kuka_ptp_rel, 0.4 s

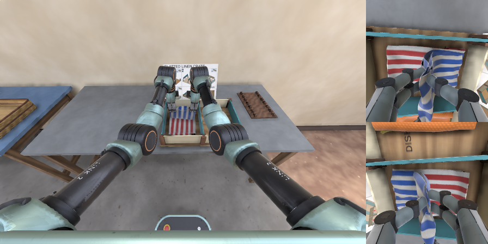R joints 61 -17 45 -7 -98 -168, 692 -58 160, 15 6 -99, -99 0 -15, 0, tips 0 -8 143, 12 9 145, -12 8 145. L joints 61 -17 45 -8 -98 -166, 692 59 161, 15 -5 -99, 99 2 15, 0, tips 0 8 143, 12 -10 145, -12 -10 145. Torso joints 679. Base. Head 0 48. Camera 132 0 659, 67 0 -74, 0 -100 0

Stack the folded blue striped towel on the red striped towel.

R: PTP_REL {A1 -1.84, A2 0.16, A3 -2.81, A4 0.81, A5 -1.57, A6 0.53}
L: PTP_REL {A1 -1.95, A2 0.21, A3 -2.54, A4 1.14, A5 -1.62, A6 0.52}
L: GRIP(0.0)
